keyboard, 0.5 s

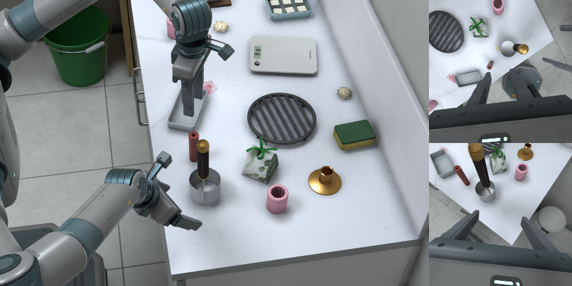R -72 1340 965, 38 83 41, 63 10 -77, 110. L -43 1213 1176, 0 100 0, -33 0 -95, 49. Camera 1495, 0 76 65, 100 -1 0

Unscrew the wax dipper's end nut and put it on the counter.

R> d12 f55 w64 i9 q13 l14 L> d17 r1 s58 e13
